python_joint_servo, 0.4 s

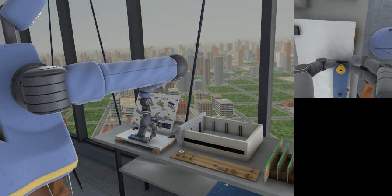R joints 91 5 -111 82 -70 4 -20, 776 124 61, 0 0 -100, -99 -13 0, 35, tips 0 -29 158, 15 29 160, -15 29 160. Torso joints 743. Base. Camera -164 -959 684, 64 73 -23, 74 -67 -8
arm.servo_j([1.594, 0.092, -1.936, 1.440, -1.213, 0.066, -0.348])
arm.gripper.move(0.035)
arm.move_thumb(0.000, -0.029, 0.158)
arm.move_index(0.015, 0.029, 0.160)
arm.move_middle(-0.015, 0.029, 0.160)
torso.move(0.743)
base.move(0.000, 0.000, 0.000)

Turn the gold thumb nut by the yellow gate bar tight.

arm.servo_j([1.585, 0.052, -1.920, 1.446, -1.227, 0.052, -0.304])
arm.gripper.move(0.037)
arm.move_thumb(0.000, -0.031, 0.159)
base.move(0.000, 0.000, -0.001)
